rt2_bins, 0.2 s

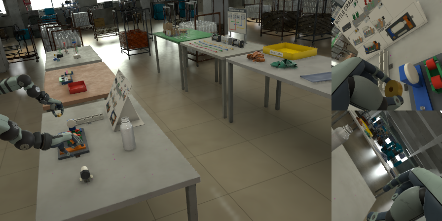R 516 -162 231, 47 5 -88, 85 27 46, 28, tips 12 11 104, 13 67 105, 6 36 62, -8 34 55. L 439 457 162, 1 0 -100, -87 -50 -1, 14, tips 13 -21 104, 13 -57 105, 6 -37 53, -8 -36 47. Base. Camera 569 -1231 794, 27 88 -40, 94 -34 -10

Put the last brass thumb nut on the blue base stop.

0 128 128 128 128 128 128 167 128 128 128 128 128 128 128 128 128 128 128 128 120 139 104 128 129 129 255 128 128 128 128 128 128 128 128 128 128 128 128 128 128 128
